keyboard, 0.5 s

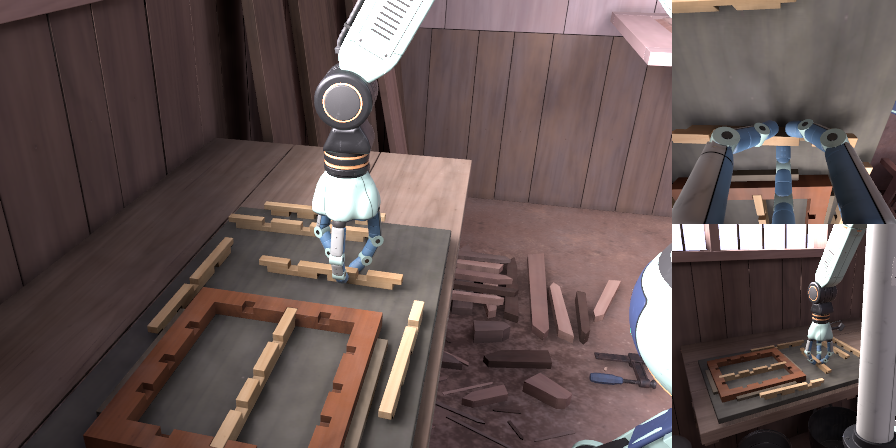R 15 463 780, 0 100 0, 70 0 -71, 15, tips 0 -16 146, 11 5 146, -17 9 147. Base. Camera 505, 0 45 89, 100 0 0

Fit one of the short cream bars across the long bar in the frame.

> a4 r37 s7 e5 x15
